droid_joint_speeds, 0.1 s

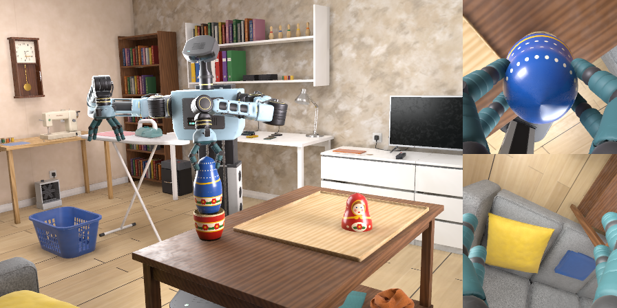R joints 87 78 -64 116 -80 111 130, 392 -339 1104, 0 0 -100, 0 100 0, 112, tips 19 -66 131, 19 66 131, -19 66 131, -19 -66 131. L joints 85 31 -78 88 -108 98 -11, 559 142 1024, 21 10 -97, 42 -91 -1, 53, tips 19 35 131, 19 -34 131, -19 -35 131, -19 36 131. Torso joints 718. Base. Camera 2094 619 1339, -96 -24 -17, -24 97 -3

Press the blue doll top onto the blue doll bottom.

[0.00, 0.00, 0.00, 0.00, 0.00, 0.00, 0.00, 0.00, 0.000, 0.000, 0.000, 0.000, 0.000, 0.000, 0.000, 0.000, 0.000, 0.000, 0.000, 0.000, -0.20, 0.02, -0.12, 0.02, -0.15, -0.23, 0.05, 0.66, 0.000, 0.000, 0.000, 0.000, 0.000, 0.000, 0.000, 0.000, 0.000, 0.000, 0.000, 0.000, 0.000, 0.000, 0.000, 0.00]
